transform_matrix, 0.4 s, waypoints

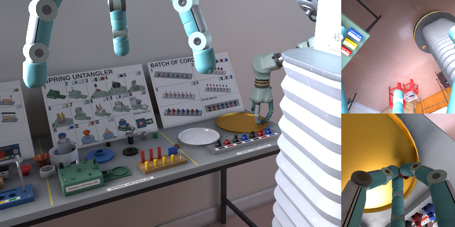R -2 -652 26, 0 0 -100, -32 95 0, 5, tips 0 -7 146, 11 6 146, -11 5 146. L 538 259 497, 0 0 -100, 0 -100 0, 142, tips 0 82 147, 71 -41 147, -71 -41 147. Base. Camera 536 581 553, -12 -93 -34, -99 15 -5
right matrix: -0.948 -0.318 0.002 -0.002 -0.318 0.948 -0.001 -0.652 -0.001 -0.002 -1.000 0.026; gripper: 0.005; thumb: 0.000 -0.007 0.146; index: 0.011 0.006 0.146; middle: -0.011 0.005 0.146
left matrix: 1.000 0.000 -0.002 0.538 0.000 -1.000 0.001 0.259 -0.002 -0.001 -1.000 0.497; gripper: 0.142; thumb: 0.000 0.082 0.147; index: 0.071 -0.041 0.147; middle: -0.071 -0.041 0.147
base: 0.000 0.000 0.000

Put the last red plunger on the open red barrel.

right matrix: -0.948 -0.318 0.010 0.004 -0.318 0.948 -0.032 -0.651 0.001 -0.034 -0.999 0.075; gripper: 0.000; thumb: 0.000 -0.005 0.145; index: 0.005 0.004 0.143; middle: -0.004 0.002 0.143
left matrix: 1.000 0.000 -0.002 0.538 0.000 -1.000 -0.001 0.260 -0.002 0.001 -1.000 0.497
base: 0.000 0.000 0.001
